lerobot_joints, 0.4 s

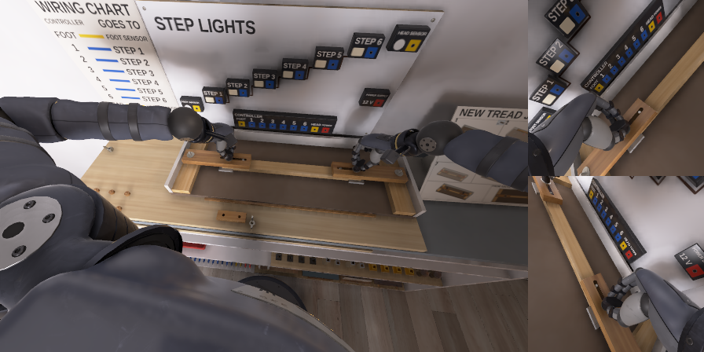R joints 92 35 -110 90 90 -35 4, 589 -77 980, 0 -1 -100, 61 80 -1, 13, tips 14 32 124, 25 58 126, 6 61 125, -10 40 59, -21 39 54. L joints 86 83 -106 130 41 -56 67, 443 327 980, -1 1 -100, -100 -5 1, 13, tips 16 -33 124, 24 -60 126, 7 -62 125, -10 -40 59, -21 -40 53. Torso joints 770. Base. Head 26 56. Camera 114 32 1470, 50 25 -83, 44 -90 0
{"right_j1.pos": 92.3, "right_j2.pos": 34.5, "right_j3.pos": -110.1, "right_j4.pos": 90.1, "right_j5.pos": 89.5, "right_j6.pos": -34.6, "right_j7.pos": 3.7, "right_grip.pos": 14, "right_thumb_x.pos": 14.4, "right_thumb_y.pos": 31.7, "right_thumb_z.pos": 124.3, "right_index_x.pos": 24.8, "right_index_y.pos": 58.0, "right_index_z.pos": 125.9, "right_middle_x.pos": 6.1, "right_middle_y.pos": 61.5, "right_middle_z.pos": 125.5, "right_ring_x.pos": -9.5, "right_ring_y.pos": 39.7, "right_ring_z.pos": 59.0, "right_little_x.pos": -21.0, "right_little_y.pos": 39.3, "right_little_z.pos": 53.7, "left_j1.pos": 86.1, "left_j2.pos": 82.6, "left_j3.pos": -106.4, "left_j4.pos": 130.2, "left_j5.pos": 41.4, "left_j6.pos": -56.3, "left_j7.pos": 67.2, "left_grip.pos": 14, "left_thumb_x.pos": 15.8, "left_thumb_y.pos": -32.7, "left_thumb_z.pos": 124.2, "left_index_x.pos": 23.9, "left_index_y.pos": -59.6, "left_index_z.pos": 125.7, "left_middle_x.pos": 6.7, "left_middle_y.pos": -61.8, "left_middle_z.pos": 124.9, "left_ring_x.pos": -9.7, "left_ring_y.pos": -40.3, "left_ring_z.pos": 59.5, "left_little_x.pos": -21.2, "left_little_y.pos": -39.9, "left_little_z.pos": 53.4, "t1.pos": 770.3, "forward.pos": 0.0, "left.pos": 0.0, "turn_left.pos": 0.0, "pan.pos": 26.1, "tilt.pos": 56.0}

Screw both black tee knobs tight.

{"right_j1.pos": 95.2, "right_j2.pos": 32.4, "right_j3.pos": -114.0, "right_j4.pos": 97.9, "right_j5.pos": 58.7, "right_j6.pos": -43.0, "right_j7.pos": 57.5, "right_grip.pos": 0, "right_thumb_x.pos": 17.8, "right_thumb_y.pos": 44.8, "right_thumb_z.pos": 120.3, "right_index_x.pos": 22.9, "right_index_y.pos": 50.1, "right_index_z.pos": 123.3, "right_middle_x.pos": 6.2, "right_middle_y.pos": 53.4, "right_middle_z.pos": 122.1, "right_ring_x.pos": -9.5, "right_ring_y.pos": 40.7, "right_ring_z.pos": 57.5, "right_little_x.pos": -21.1, "right_little_y.pos": 40.7, "right_little_z.pos": 51.8, "left_j1.pos": 87.4, "left_j2.pos": 86.5, "left_j3.pos": -106.4, "left_j4.pos": 123.4, "left_j5.pos": 65.9, "left_j6.pos": -39.1, "left_j7.pos": 21.8, "left_grip.pos": 0, "left_thumb_x.pos": 15.4, "left_thumb_y.pos": -45.4, "left_thumb_z.pos": 120.3, "left_index_x.pos": 22.2, "left_index_y.pos": -51.1, "left_index_z.pos": 122.8, "left_middle_x.pos": 6.5, "left_middle_y.pos": -58.2, "left_middle_z.pos": 123.5, "left_ring_x.pos": -9.7, "left_ring_y.pos": -41.3, "left_ring_z.pos": 56.7, "left_little_x.pos": -21.0, "left_little_y.pos": -40.3, "left_little_z.pos": 52.4, "t1.pos": 771.0, "forward.pos": 0.0, "left.pos": 0.0, "turn_left.pos": 0.0, "pan.pos": 25.9, "tilt.pos": 56.0}
